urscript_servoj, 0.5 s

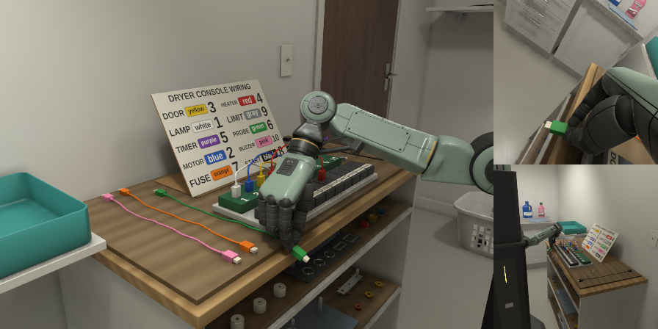R joints 75 17 91 36 -95 -61, 336 -453 877, 0 5 -100, 100 -8 0, 0, tips 19 46 148, 22 68 150, 8 52 89, -13 48 80. Torso joints 697. Base. Camera 949 -103 1267, -76 -57 -32, -60 80 0
servoj([1.3027, 0.3004, 1.5883, 0.6226, -1.6640, -1.0716])
rq_move(255)
set_thumb([0.019, 0.046, 0.148])
set_index([0.022, 0.068, 0.150])
set_middle([0.008, 0.052, 0.089])
set_ring([-0.013, 0.048, 0.080])
set_torso([0.697])
set_base([0.000, 0.000, 0.0000])

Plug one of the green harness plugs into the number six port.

servoj([1.3019, 0.2975, 1.5795, 0.6355, -1.6811, -1.0532])
set_thumb([0.019, 0.045, 0.148])
set_index([0.021, 0.068, 0.150])
set_middle([0.008, 0.052, 0.088])
set_ring([-0.013, 0.049, 0.078])
